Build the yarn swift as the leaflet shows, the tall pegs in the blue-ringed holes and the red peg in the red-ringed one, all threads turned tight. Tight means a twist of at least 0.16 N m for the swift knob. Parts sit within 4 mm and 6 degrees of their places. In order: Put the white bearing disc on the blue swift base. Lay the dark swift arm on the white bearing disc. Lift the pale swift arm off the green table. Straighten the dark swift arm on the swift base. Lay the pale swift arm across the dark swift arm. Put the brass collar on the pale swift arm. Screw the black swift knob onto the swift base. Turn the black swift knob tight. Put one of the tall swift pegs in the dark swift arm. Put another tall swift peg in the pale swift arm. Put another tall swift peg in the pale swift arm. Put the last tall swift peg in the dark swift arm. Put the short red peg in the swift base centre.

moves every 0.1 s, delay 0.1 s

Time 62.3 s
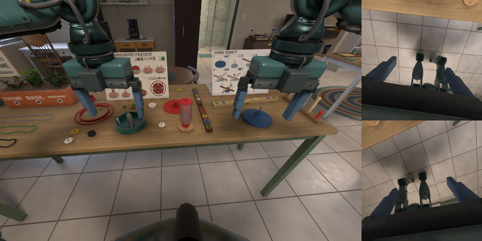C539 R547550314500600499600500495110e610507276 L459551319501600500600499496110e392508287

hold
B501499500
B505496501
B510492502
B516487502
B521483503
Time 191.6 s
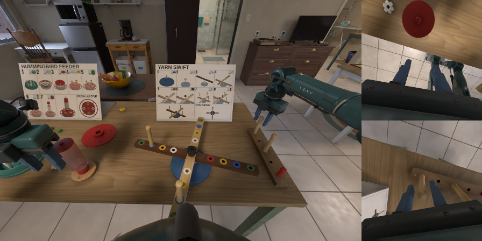C539 R591603368501600500547500412036e602545294 L413580300500600500600500506048e364538244

hold
hold
R500500500500500500464
hold
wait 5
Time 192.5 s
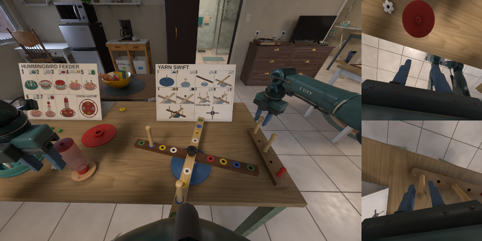C539 R591603368501600500547500412027e602545294 L413580300500600500600500506048e364538244

hold
hold
hold
R500494500
R500483500
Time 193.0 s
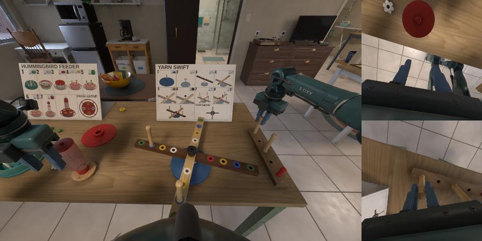C539 R591603368501600500547500412017e602545294 L413580300500600500600500506048e364538244

R496470499
R490460499
R479460499
R465466498
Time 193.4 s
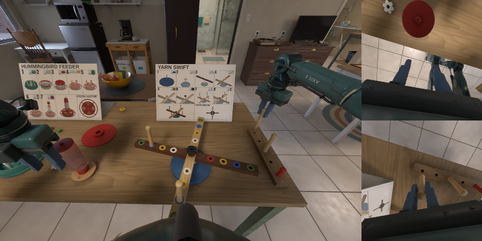C539 R589589368500600500546500411017e602540294 L413580300500600500600500506048e364538244

R455476497
R450483498
R449489498
R448492498e479492511
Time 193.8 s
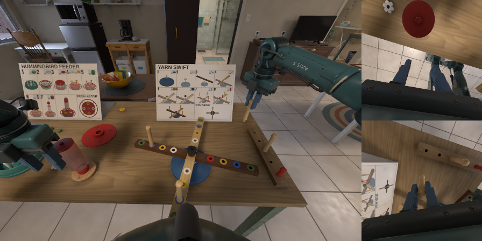C539 R569580367501600500547500411017e597535297 L413580300500600500600500506048e364538244

R447494497
R447495497
R447496498
R447496498
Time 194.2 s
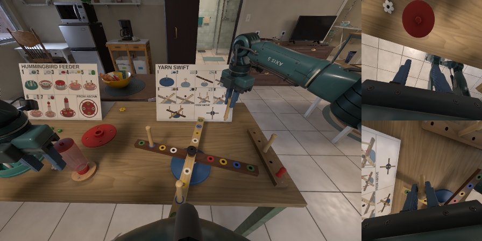C539 R547577366501600500547500411017e587533302 L413580300500600500600500506048e364538244

R448499498
R450503498
R460509498
R475514499
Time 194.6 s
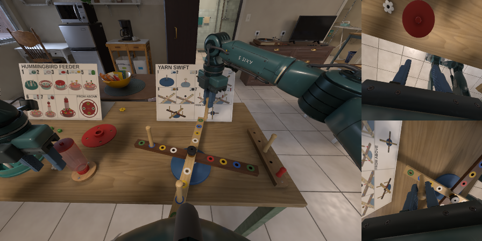C539 R525577366501600500547500412017e572532307 L413580300500600500600500506048e364538244

R489513500
R497508500
R500502500
hold
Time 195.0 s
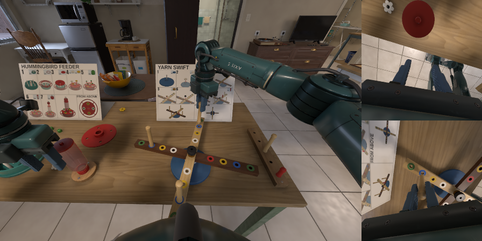C539 R521582366500600500547500411017e568534308 L413580300500600500600500506048e364538244

hold
R500500500
hold
R502502500
R503505499
R503507499
R501508500
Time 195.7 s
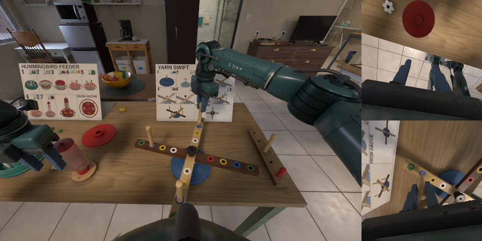C539 R521583366500600500547500412017e569535308 L413580300500600500600500506048e364538244

R500508500
R499508500
R500508500
R500508500
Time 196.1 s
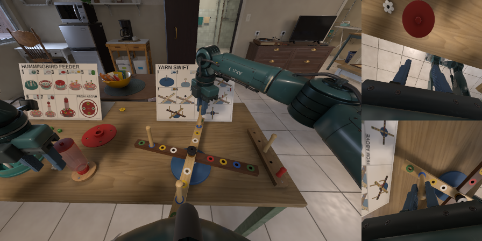C539 R521586365500600500547500411017e569536308 L413580300500600500600500506048e364538244

R500507500
R500505500
hold
R500501500
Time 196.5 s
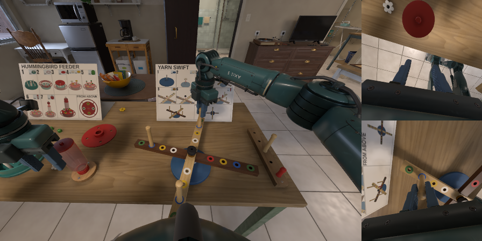C539 R521589365500600500547500412017e569538308 L413580300500600500600500506048e364538244

hold
hold
R500500500499500500519
hold
R499500500500500500500
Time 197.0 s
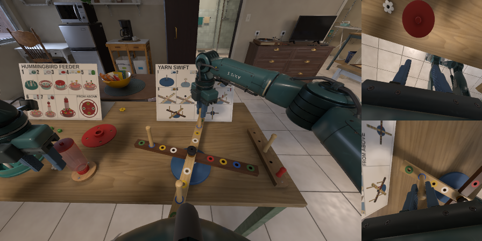C539 R522589365501600500547499412023e569538308 L413580300500600500600500506048e364538244

hold
R500498500
R500487500
R501474500
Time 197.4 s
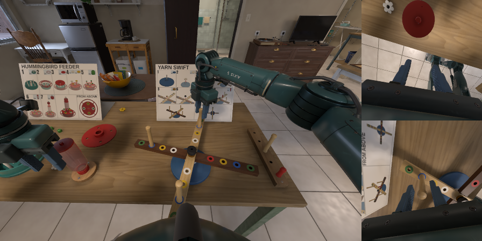C539 R521588365501600500547500411036e569538308 L413580300500600500600500506048e364538244

R503460498 L500500500
R510454496
R526463491
R542479485
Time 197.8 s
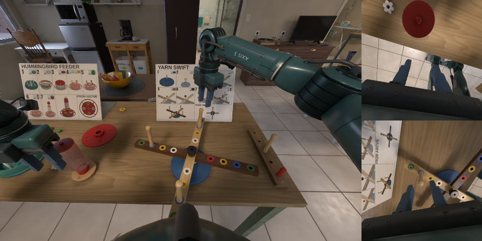C539 R524572364500600500547500412036e570530307 L413580300500600500600500506048e364538244

R552495482
R553504481
R553512481
R552515481
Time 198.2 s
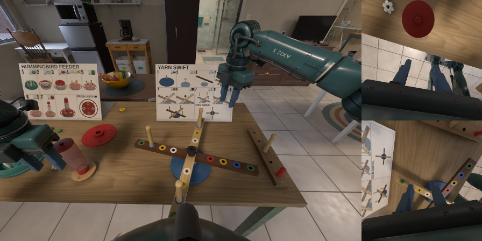C539 R545570357500600500547500411036e589530301 L413580300500600500600500506048e364538244

R552516482
R552516482
R551517482
R551518482
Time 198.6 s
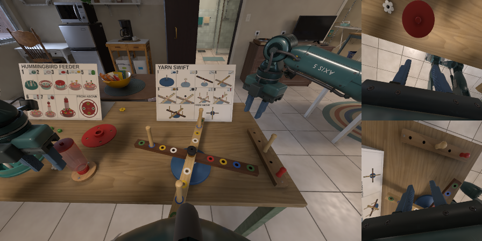C539 R568577349500600500546500411036e607535289 L413580300500600500600500506048e364538244

R549520483
R544523485
R530524489
R516523494
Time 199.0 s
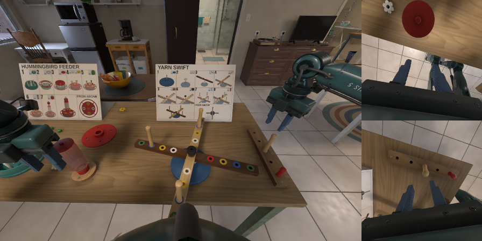C539 R587586341500600500546500411036e619539276 L413580300500600500600500506048e364538244

R506522498
R502523500
R500523500
R500523500
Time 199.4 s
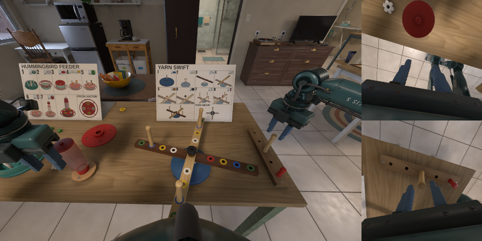C539 R590595340500600500547499412036e621542273 L413580300500600500600500506048e364538244

R500520500
R500515501
R500508500
hold
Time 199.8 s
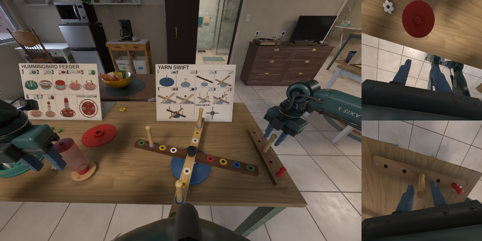C539 R590603340501600499547499412036e621545273 L413580300500600500600500506048e364538244

R500500500
hold
R500500501500500501464
hold
R500500500500500500500
